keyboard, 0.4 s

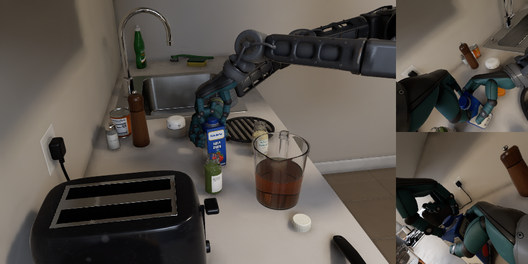R 19 440 831, 25 28 -93, -96 -3 -27, 47, tips 20 12 124, 22 74 126, 4 74 126, -13 73 122. L 21 388 833, 0 100 1, 99 0 -13, 25, tips 17 -19 124, 15 -74 125, 6 -44 72, -10 -40 65. Camera 525, -2 45 89, 100 5 0

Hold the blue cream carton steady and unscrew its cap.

R> x15 L> r1 w1 e31 x1 middle 1 1 0
